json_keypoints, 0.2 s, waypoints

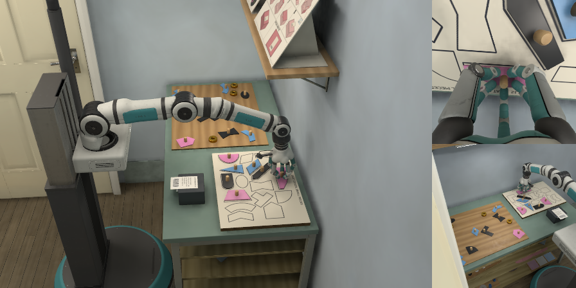R 827 -18 40, 9 -2 -100, 76 64 6, 32, tips 0 -24 146, 22 -7 146, 14 19 146, -14 20 146, -22 -7 146. Base. Camera 432 -1518 1353, 5 80 -60, 100 -7 -1
{"arm": {"points": [816.7, -16.3, 159.6, 807.4, -35.0, 38.6, 847.0, -1.5, 41.6], "thumb": [0.0, -23.8, 146.3], "index": [21.5, -6.9, 146.0], "middle": [13.7, 19.1, 146.3], "ring": [-14.5, 20.0, 146.2], "little": [-22.5, -7.2, 146.2]}, "base": [0.0, 0.0, 0.000]}

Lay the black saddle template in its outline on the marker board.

{"arm": {"points": [817.1, -15.6, 161.4, 807.2, -34.8, 40.4, 848.1, -0.3, 43.4], "thumb": [0.0, -25.2, 146.1], "index": [23.8, -7.4, 146.1], "middle": [14.7, 19.9, 146.5], "ring": [-14.8, 19.4, 146.2], "little": [-23.1, -7.5, 146.8]}}
